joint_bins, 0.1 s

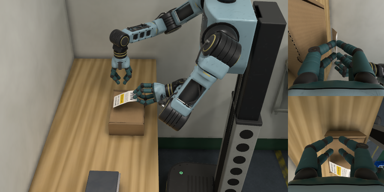R joints 42 23 -56 90 46 -98 -135, 468 -98 134, 0 0 -100, -99 -10 0, 12, tips 19 -14 131, 19 14 131, -19 14 131, -19 -15 131. L joints 31 16 -106 99 -48 -103 -73, 380 23 140, 97 11 -20, 20 1 98, 0, tips 19 6 130, 19 -5 130, -19 -4 131, -19 7 131. Torso joints 830. Base. Camera 207 1138 1045, 10 -77 -63, -99 -12 0

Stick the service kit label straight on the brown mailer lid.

128 128 128 128 128 128 128 29 128 128 128 128 128 128 128 128 128 128 128 128 128 128 128 128 128 128 128 0 128 128 128 128 128 128 128 128 128 128 128 128 128 128 128 128
